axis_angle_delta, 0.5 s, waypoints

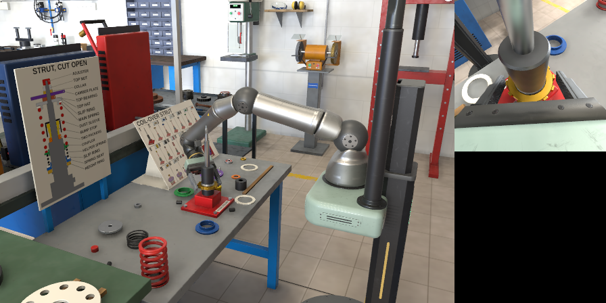R 551 95 811, -65 48 -59, 60 80 0, 91. Base. Camera -172 1387 1483, 41 -84 -34, -90 -44 -1

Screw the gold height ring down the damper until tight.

position: 0.0 0.1 0.0; rotation: 0.32 0.42 -0.85 0.5; gripper: 7.1
base: 0.0 0.0 0.0
